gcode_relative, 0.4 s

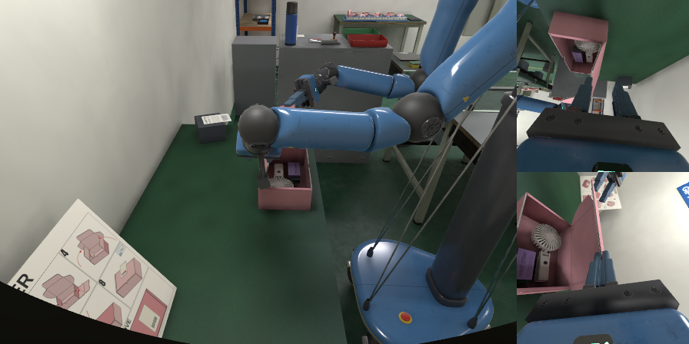R 554 -88 245, 61 77 -22, 34 -1 94, 2. L 634 198 229, 4 -71 -71, 100 0 5, 38. Base. Camera 591 887 648, 5 -83 -56, -100 -6 -1

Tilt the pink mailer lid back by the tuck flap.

T1 G91 G1 X0.2 Y0.0 Z-25.5 A0.1 B-27.4 C-0.1 S0.4
